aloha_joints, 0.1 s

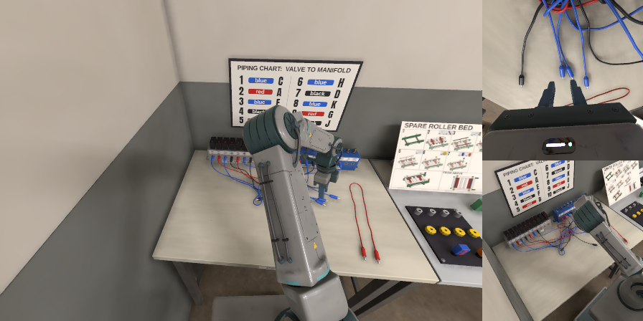R joints -20 49 -56 103 36 53 79, 520 -195 74, -12 -15 -98, 80 -61 0, 30. Torso joints 508. Base. Camera 7 148 707, 75 -2 -66, -2 -100 0
[-0.357, 0.861, -0.971, 1.796, 0.628, 0.921, 1.374, 0.27, 0.508, 0.000, 0.000, 0.000]

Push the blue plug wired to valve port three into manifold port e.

[-0.330, 0.876, -0.954, 1.803, 0.636, 0.901, 1.352, 0.18, 0.508, 0.000, 0.000, 0.000]
